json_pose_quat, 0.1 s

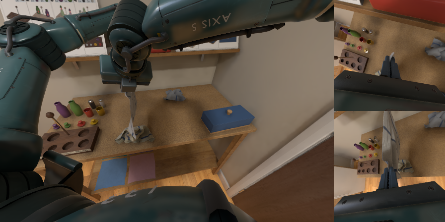R 364 256 397, 37 55 -75, 63 -74 -23, 2. L 591 394 395, 16 42 -89, 58 -77 -26, 2. Base. Head 19 41. Camera 109 27 576, 71 24 -66, 32 -95 0
{"right": {"position": [0.364, 0.256, 0.397], "rotation": [0.219, -0.892, -0.283, -0.276], "gripper": 0.002}, "left": {"position": [0.591, 0.394, 0.395], "rotation": [0.183, -0.931, -0.282, -0.144], "gripper": 0.002}, "base": [0.000, 0.000, 0.000], "head": [0.330, 0.722]}

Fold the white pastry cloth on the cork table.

{"right": {"position": [0.366, 0.238, 0.380], "rotation": [0.205, -0.896, -0.280, -0.278], "gripper": 0.000}, "left": {"position": [0.595, 0.375, 0.380], "rotation": [0.165, -0.933, -0.278, -0.154], "gripper": 0.000}}
